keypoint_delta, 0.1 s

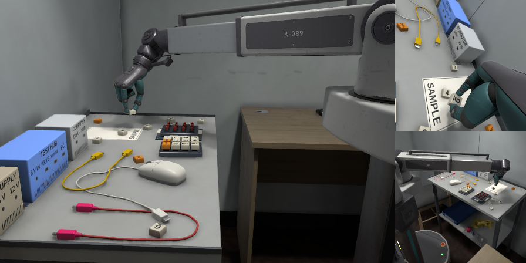R -207 272 1118, -1 100 1, -73 0 -69, 1, tips 15 31 121, 17 62 122, 7 32 70, -8 28 65, -17 31 56. Base. Camera 350, 0 29 96, 100 -2 0

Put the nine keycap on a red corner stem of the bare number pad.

R557500503495500499511501499t502517494i502484495m500500500r500500498l501500501 B500500500
